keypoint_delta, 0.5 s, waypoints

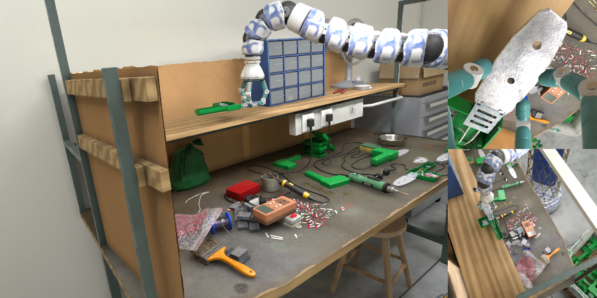R 99 170 1226, -5 100 3, 62 6 -78, 50, tips 0 -44 146, 21 16 145, -24 15 145. Camera 555, -2 27 96, 100 9 0

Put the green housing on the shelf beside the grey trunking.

R492514578507500489489499512t500534488i496476493m503481494
